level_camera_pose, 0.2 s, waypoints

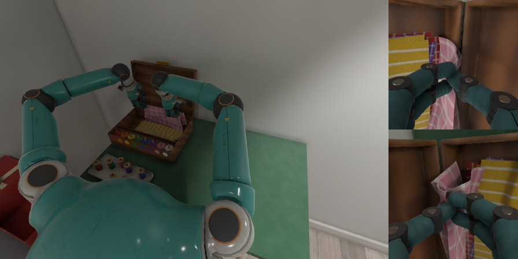R -104 577 749, 14 92 36, -35 38 -85, 0, tips 0 -7 142, 12 3 145, -12 5 144. L -275 574 823, 14 92 36, 35 -39 85, 0, tips 0 3 145, 12 -6 146, -12 -8 147. Base. Camera 1479, -2 68 74, 100 3 0
R474644437514592536465538415000t500500500i500500500m500500500 L431643456514592536535461585000t500500500i500500500m500500500 B500500500

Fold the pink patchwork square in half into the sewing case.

R473646435515592536465539415000t500519489i500484491m500487493 L430645454514592536535461585000t500474483i500521489m500522488
